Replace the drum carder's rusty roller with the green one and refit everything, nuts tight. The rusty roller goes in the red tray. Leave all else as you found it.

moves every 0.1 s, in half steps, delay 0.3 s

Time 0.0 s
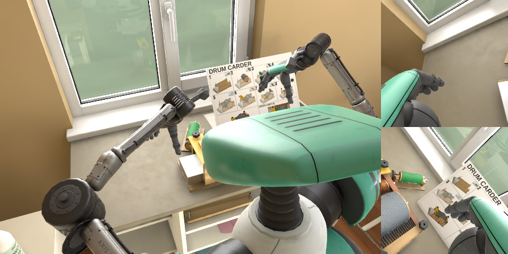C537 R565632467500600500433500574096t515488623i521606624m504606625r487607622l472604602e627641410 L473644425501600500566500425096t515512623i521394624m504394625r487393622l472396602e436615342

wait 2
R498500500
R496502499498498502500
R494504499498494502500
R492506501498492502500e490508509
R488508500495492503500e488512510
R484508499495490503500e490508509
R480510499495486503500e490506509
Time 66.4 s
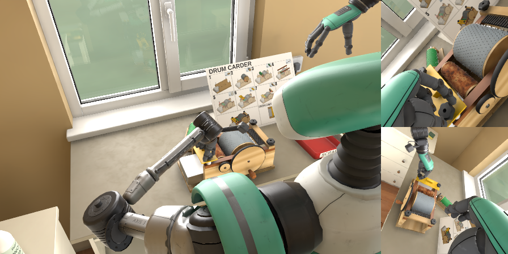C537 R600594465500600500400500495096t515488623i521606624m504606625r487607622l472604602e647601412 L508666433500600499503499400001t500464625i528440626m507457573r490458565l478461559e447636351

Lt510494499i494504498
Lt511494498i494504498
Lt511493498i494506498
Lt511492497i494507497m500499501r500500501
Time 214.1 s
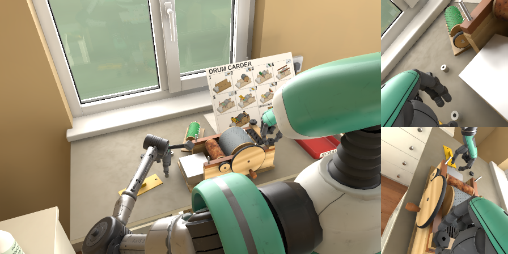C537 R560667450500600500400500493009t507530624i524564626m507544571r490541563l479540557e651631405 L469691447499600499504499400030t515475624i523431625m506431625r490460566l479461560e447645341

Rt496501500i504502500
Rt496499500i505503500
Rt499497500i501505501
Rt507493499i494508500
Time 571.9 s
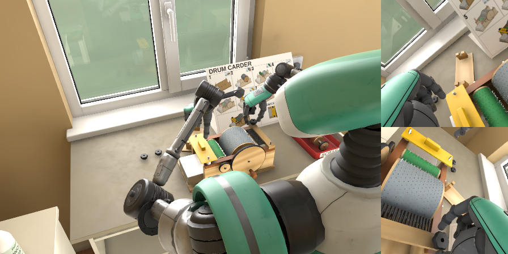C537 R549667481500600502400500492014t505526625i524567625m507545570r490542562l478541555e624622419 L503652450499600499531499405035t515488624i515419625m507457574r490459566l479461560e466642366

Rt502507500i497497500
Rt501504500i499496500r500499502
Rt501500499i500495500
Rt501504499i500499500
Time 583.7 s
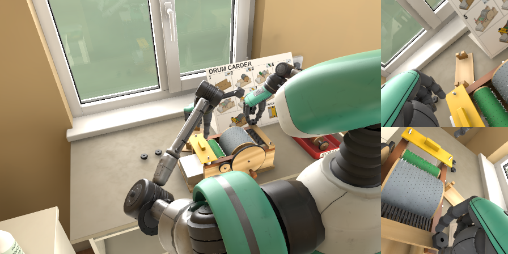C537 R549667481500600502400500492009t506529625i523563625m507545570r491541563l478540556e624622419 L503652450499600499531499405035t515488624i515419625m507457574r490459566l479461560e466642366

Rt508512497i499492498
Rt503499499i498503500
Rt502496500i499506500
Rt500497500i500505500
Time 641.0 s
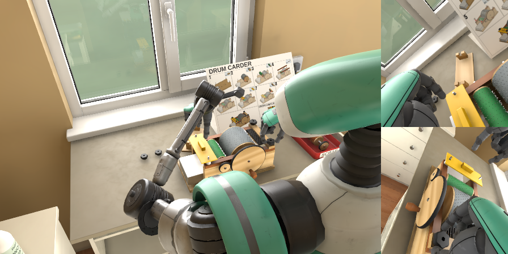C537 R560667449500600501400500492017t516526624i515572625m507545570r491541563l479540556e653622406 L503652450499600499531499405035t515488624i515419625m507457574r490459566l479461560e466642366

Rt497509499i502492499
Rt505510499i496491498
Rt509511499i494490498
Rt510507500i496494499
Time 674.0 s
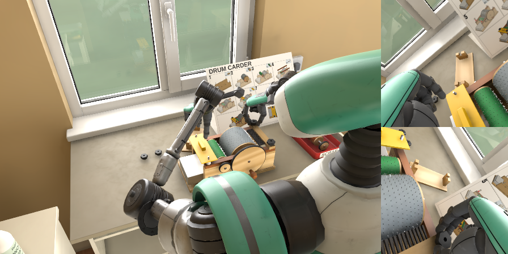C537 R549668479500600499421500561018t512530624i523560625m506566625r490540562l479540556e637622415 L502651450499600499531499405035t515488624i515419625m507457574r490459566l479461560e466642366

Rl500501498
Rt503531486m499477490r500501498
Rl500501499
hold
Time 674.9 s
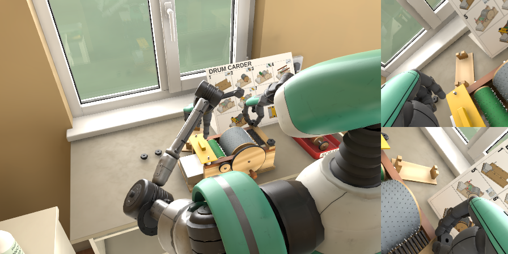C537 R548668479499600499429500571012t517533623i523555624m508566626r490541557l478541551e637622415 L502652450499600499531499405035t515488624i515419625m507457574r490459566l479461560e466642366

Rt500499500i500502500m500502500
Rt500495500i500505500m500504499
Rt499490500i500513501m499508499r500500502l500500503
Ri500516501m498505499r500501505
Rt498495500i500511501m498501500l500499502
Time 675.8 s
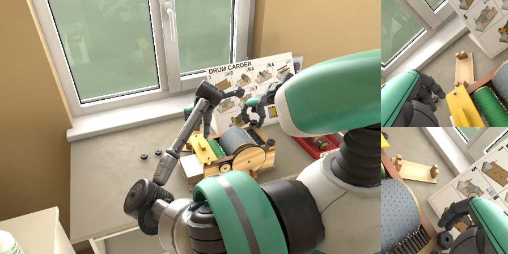C537 R548668479500600499430500571037t516522624i524574625m508574625r490541562l478540555e637622415 L503652450499600499530499405035t515488624i515419625m507457574r490459566l479461560e466642366

Rr500500502l500500502
Rl500500502
hold
E505497
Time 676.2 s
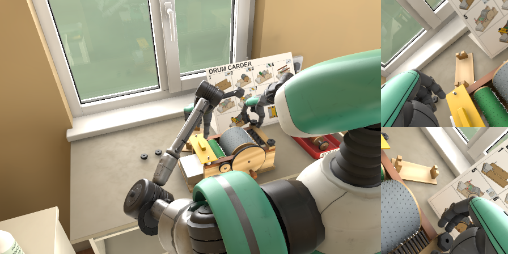C537 R548668479500600499429500571035t515522625i524572625m506573625r490541566l478540558e637622415 L503652450499600499531499405035t515488624i515419625m507457574r490459566l479461560e466642366

Rr500499500l501499501 E526486
E553471
E574460
E574460
E552472
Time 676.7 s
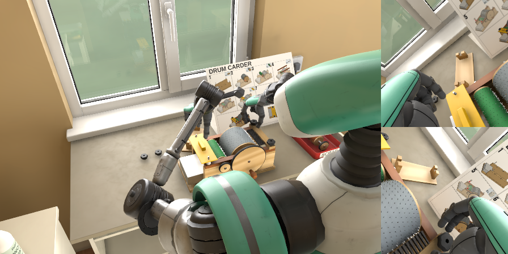C537 R548668479499600499429500571036t515522625i524572625m506573625r490540566l479539560e637622415 L502652450499600499531499405035t515488624i515419625m507457574r490459566l479461560e466642366

hold
hold
hold
hold
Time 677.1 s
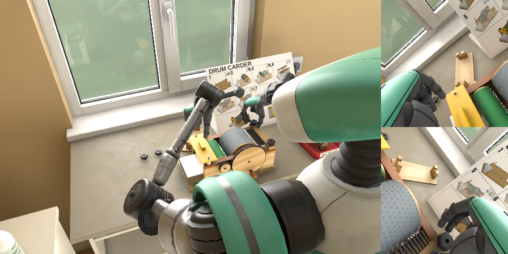C537 R548668479499600499429500571036t515522625i524572625m506573625r490540566l479539560e637622415 L503652450499600499531499405035t515488624i515419625m507457574r490459566l479461560e466642366

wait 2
R501492498 L488508504t500498500i500502500
R501484498 L472516510t500495500i500505500
R500476500 L457526514
R499474502 L444534518t500496500i500505500
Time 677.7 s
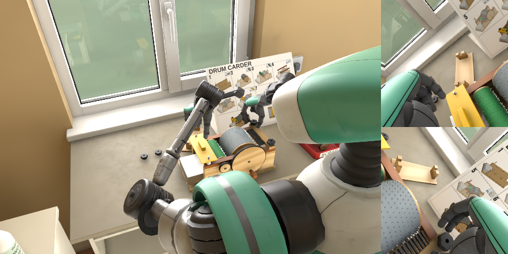C537 R548668479500600499429501571036t515522625i524572625m506573625r490540566l479539560e637622415 L502652451499600499530499405035t515488624i515419625m507457574r490459566l479461560e465642365

R502478501 L431542524t500496500i500504500
R506484502 L423548528t500496500
R515488503 L419552530t500501500i500501500
R521490505 L415552530503500499500t500496499i501506499m500500499r500500499l500500499
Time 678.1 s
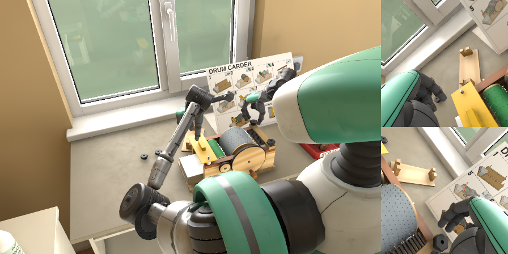C537 R548663479499600499429500571035t515522625i524572625m506573625r490540566l479539560e637621416 L492658454499600498530499405027t515483624i515425625m507457574r490459566l479461560e462643362

R526492508 L416552528t500498500i500501500m499500500r500501500l500499500
R532494510 L418552529t500495500i500504500
R538496511 L418552529503500499500t501490498i501509498m500500498r500500498l500499498
R541498511 L418552529t500501500i500498500m500499500r500499500l500501500
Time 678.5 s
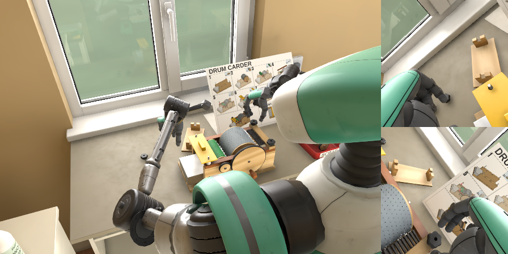C537 R552660480500600499429500571035t515522625i524572625m506573625r490540566l479539560e640620415 L472671462499600499530499405020t515479624i515430625m506457574r490460566l479461559e459643359

R539500510 L421550529l500501501
R535500509 L426546527r500500501
R529500510 L438540524m500500501
R524500507 L449532519503500499500
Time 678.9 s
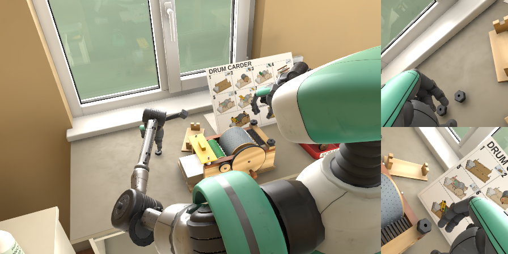C537 R560660482500600499429500571035t515522625i524572625m506573625r490540566l479539560e644619413 L456681468500600499530499405016t515475623i516432625m506457573r490460565l479461559e460642361

R520500506 L465522513
R514500504 L477512509
R507500500 L491506506
L496500502
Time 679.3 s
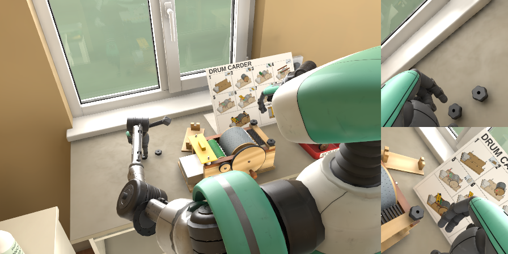C537 R566660484500600499429500571035t515522625i524572625m506573625r490540566l479539560e647619411 L443690472501600500530499405022t515479624i515427625m506456574r490460566l479461560e463638366

hold
hold
hold
R500500500
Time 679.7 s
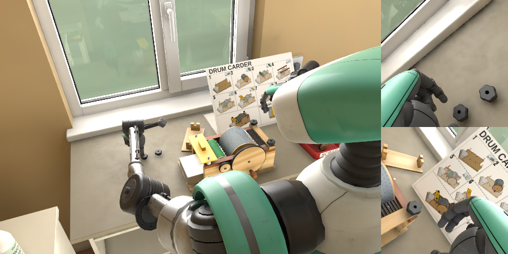C537 R567660485500600499429500571035t515522625i524572625m506573625r490540566l479539560e647619411 L441691473500600500530500405022t515479624i515427625m506456574r490460566l479461560e464638367

hold
R500502500
hold
R500500500
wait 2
L509508504
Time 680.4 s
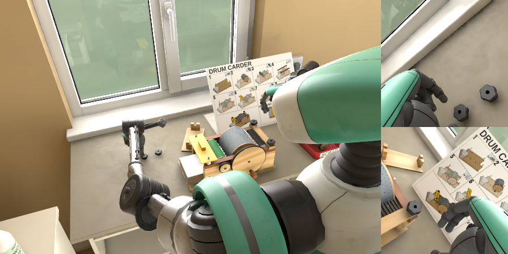C537 R567661485500600499429501571035t515522625i524572625m506573625r490540566l479539560e647619411 L441691473500600500530500405022t515479624i515427625m506456574r490460566l479461560e464638367

L517516507
L514524504
L509528501
L503524499
L500518500
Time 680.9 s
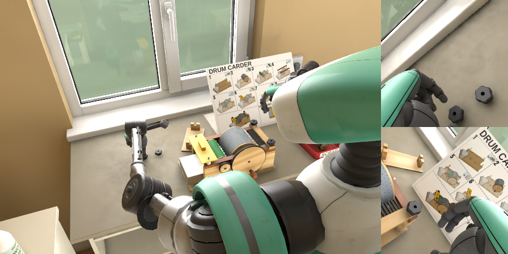C537 R567661485500600499429501571035t515522625i524572625m506573625r490540566l479539560e647619411 L443694474500600500530500405022t515479624i515427625m506456574r490460566l479461560e465638368

L500510500
hold
hold
hold
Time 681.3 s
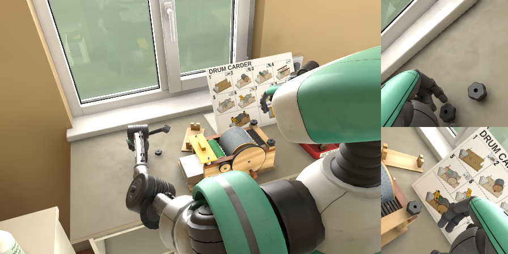C537 R567661485500600499429501571035t515522625i524572625m506573625r490540566l479539560e647619411 L444699474500600500530500405022t515479624i515427625m506456574r490460566l479461560e467639369

hold
hold
hold
L498500499
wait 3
Lt500495500i500504500
hold
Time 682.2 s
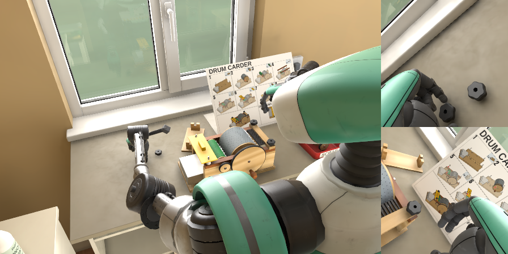C537 R567661485500600499429501571035t515522625i524572625m506573625r490540566l479539560e647619411 L444699474500600500530500405022t515479624i515427625m506456574r490460566l479461560e467639369

Li500504500
Lt500496500i500504500
Li500504500
Lt500497500i500504500
Lt500499499i500502499
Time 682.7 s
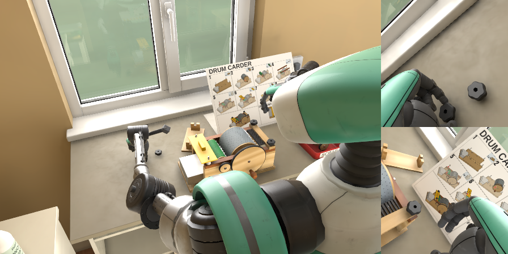C537 R567661485500600499429501571035t515522625i524572625m506573625r490540566l479539560e647619411 L444699474500600500531500405014t515473624i515432625m506456574r490460566l479461560e467639369

Lt500494498i500506498m500500498r500500498l500499498
Lt501491498i501509498m500500497r500500497l501500497
Lm500500497r500500497l501499497
Lt501491498m500500497r500500497l501499497
Lt501490498i501510498m500500497r500500497
Li501510497m500500497r500500497l500500498
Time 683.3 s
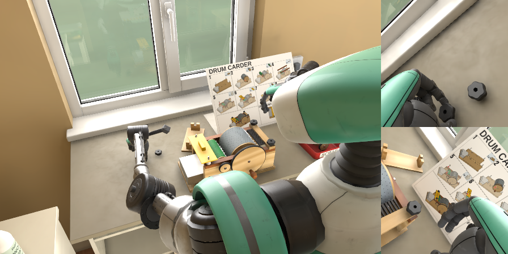C537 R567661485500600499429501571035t515522625i524572625m506573625r490540566l479539560e647619411 L444699474500600500530500405012t515472624i515434625m506456571r490460563l479461557e467639369

Lt500489498i501511497m500500497r500500497l500500498
Lm500500497l500500498
L500490500t501488497m500500497r500499497l500499498
L500474500
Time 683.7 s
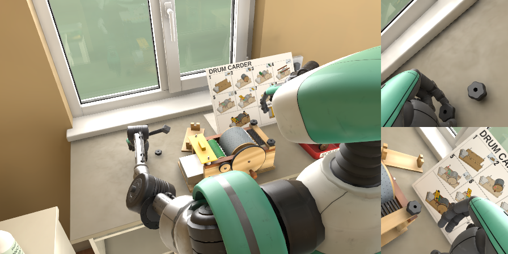C537 R567661485500600499429501571035t515522625i524572625m506573625r490540566l479539560e647619411 L444699474500600500530500405012t515472624i515435625m506456568r490460559l479460554e467639369

L506460499500502500500m500500497l500499498
L518454495500504500500m500499498r499499499
L534450492500506500500
L553446490500508500500e481502482
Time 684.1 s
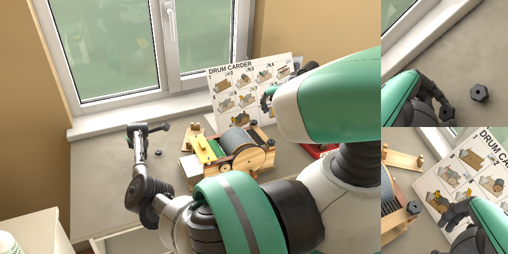C537 R567661485500600499429501571035t515522625i524572625m506573625r490540566l479539560e647619411 L444694474500600500530500405011t515472624i515435625m506456565r490459557l478459552e465639368

L568444488498510499500t501489497m500500499r500498499e482502483
Re502494501 L579440486498510499500e489504488
L584440482498510499500
L585438485498510499500
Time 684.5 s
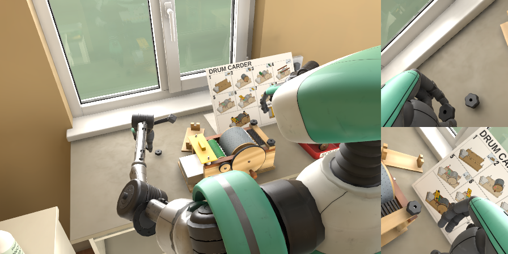C537 R567661485500600499429500571035t515522625i524572625m506573625r490540566l479539560e647619411 L455682472500600501524501403012t515472624i515435625m506455563r490458556l478459551e461640363

L585440485498512499500
L586438483498512499500
L583442484498510499500
L577448486498510499500
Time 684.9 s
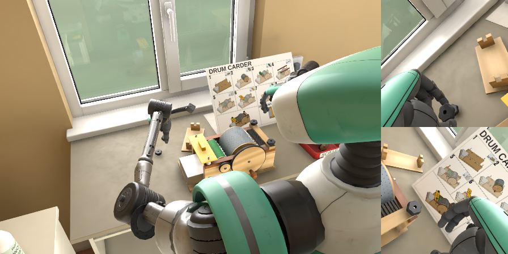C537 R567661485500600499429501571035t515522625i524572625m506573625r490540566l479539560e647618411 L473669468500600501517501401012t515472624i515435625m507455562r490457556l478459551e461641363

L568460488498510499500
L556476489
L536494493500504500500
L517512497
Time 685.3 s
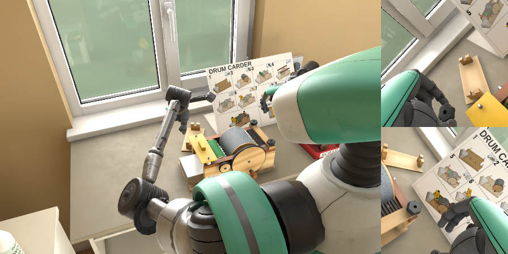C537 R567661485500600499429501571035t515522625i524572625m506573625r490540566l479539560e647618411 L490658465500600500509500400012t515472624i515435625m507455562r490457556l478459551e463639366

L506516499
hold
L500502500
hold
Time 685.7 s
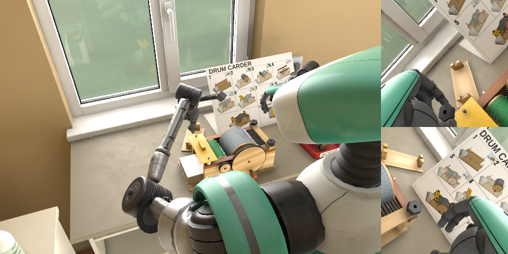C537 R567661485500600499429501571035t515522625i524572625m506573625r490540566l479539560e647618411 L495659464500600500508500400012t515472624i515435625m507455562r490457556l478459551e465641366

hold
L500500500
L503504502500502500500
L506506502
L508506503500502500500
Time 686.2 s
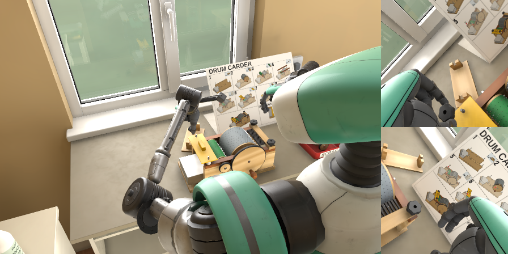C537 R567661485500600499429501571035t515522625i524572625m506573625r490540566l479539560e647618411 L495660464500600500508500400012t515472624i515435625m507455562r490457556l478459551e465641366

L508506503500502500500
L508506503
L508506503500502500500
L508506503
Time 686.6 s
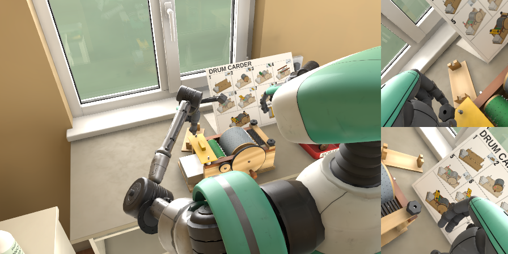C537 R567661485500600499429501571035t515522625i524572625m506573625r490540566l479539560e647618411 L496661465500600500506500400012t515472624i515435625m507455562r490457556l478459551e466641366

L506506502499502502500
L503506502
L502506501
hold
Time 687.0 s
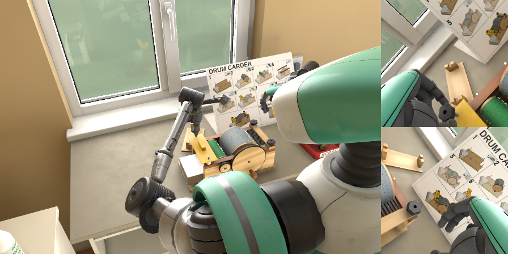C537 R567661485500600499429501571035t515522625i524572625m506573625r490540566l479539560e647618411 L498663465500600500505500400012t515472624i515435625m507455562r490457556l478459551e467641367

L501502498
hold
hold
hold
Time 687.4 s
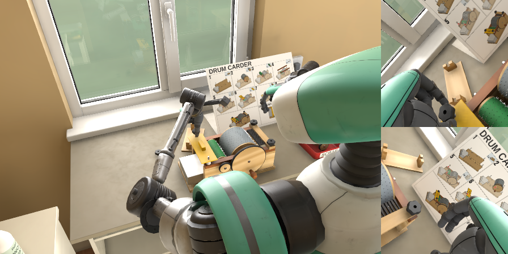C537 R567661485500600499429501571035t515522625i524572625m506573625r490540566l479539560e647618411 L498664466499600499504499400012t515472624i515435625m507455562r490457556l478459551e467642367

L500500500
hold
L500502500
hold
L500502500
L500502500
L501502498
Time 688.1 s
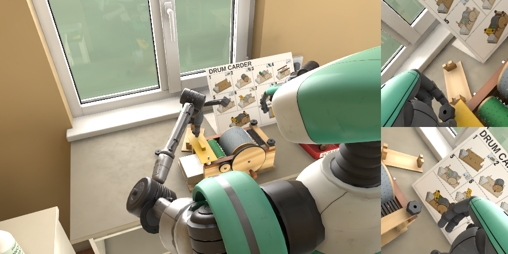C537 R567661485500600499429501571035t515522625i524572625m506573625r490540566l479539560e647618411 L498664466499600499504499400012t515472624i515435625m507455562r490457556l478459551e467642367

L501502498
L498504499
hold
L500502500
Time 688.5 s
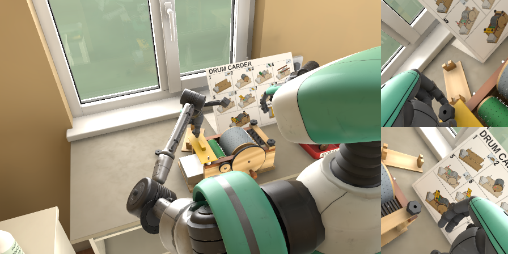C537 R567661485500600499429501571035t515522625i524572625m506573625r490540566l479539560e647618411 L498665465499600499504499400012t515472624i515435625m507455562r490457556l478459551e467642367

hold
L500502500
L500502500t500489497
L500502500
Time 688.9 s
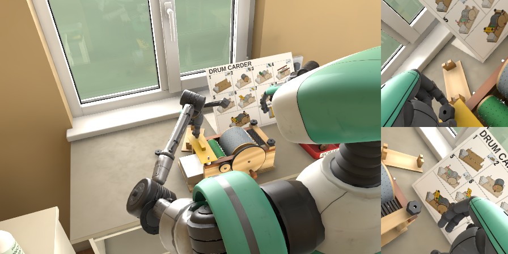C537 R567661485500600499429501571035t515522625i524572625m506573625r490540566l479539560e647618411 L498665466499600499504499400012t515472624i515435625m507455562r490457556l478459551e467642367

L500502500
L500502500
L500502500
L500502500
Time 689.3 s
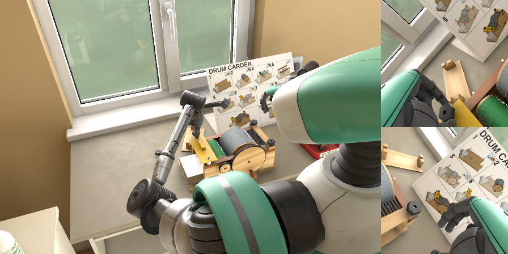C537 R567661485500600499429501571035t515522625i524572625m506573625r490540566l479539560e647618411 L498666466499600499504499400012t514472624i515435625m507455562r490457556l478459551e467643367

L500502500
hold
L500504500
hold
hold
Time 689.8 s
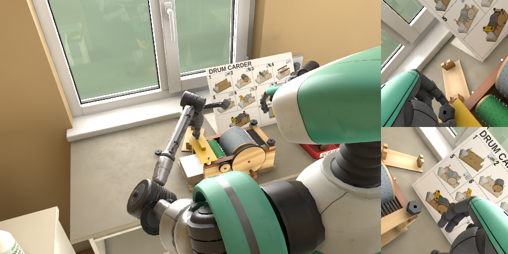C537 R567661485500600499429500571035t515522625i524572625m506573625r490540566l479539560e647618411 L498667465499600499504499400012t514472624i515435625m507455562r490457556l478459551e467643366

Lt501492498i501508498m500500501
Lt500501500i500499500m500500502r500501501l500500501
Lt500505500i500495500r500501502l500501502
Lm500500503r500501503
Ll501501502
Lm500500502r500500502l501500502
Lm500500502
Lt500497500i500503500r500500501
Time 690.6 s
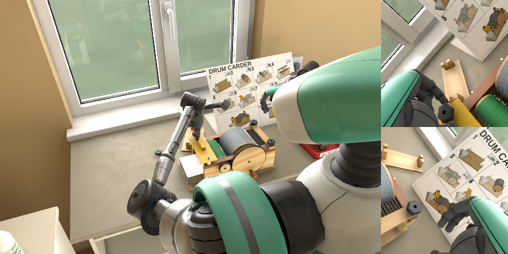C537 R567661485500600499429501571035t515522625i524572625m506573625r490540566l479539560e647618411 L498667466499600499504499400019t514477624i515430625m507455565r490458558l478460553e467643366

Lt501492499i501508499r500500501l500500501
Lt501487498i501513498
Lt498488498i501512498m500500501r500500501
Li502511498
Lt497489498i503511497
